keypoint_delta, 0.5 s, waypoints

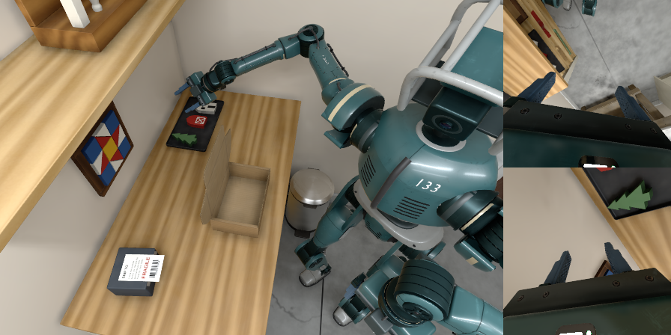R -255 736 875, -79 61 3, 49 67 -56, 63. L 227 626 116, 0 100 0, 57 0 -82, 110. Base. Camera 934, 0 79 61, 100 0 0

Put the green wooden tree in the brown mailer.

R528506540592598542534515473 L500500500 B500500500
